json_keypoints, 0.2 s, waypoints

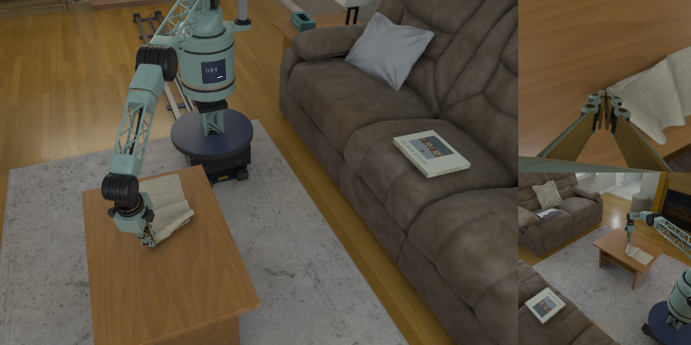R 918 -493 491, -14 13 -98, -85 49 19, 1. Base. Camera 1946 -478 1688, -69 28 -67, 36 93 1
{"arm": {"points": [935.5, -508.1, 608.4, 927.3, -497.7, 488.6, 909.5, -487.3, 492.6]}, "base": [0.0, 0.0, 0.000]}

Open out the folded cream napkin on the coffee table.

{"arm": {"points": [937.2, -515.0, 595.8, 931.6, -506.2, 475.8, 912.9, -495.0, 479.5]}, "base": [0.0, -0.1, 0.000]}
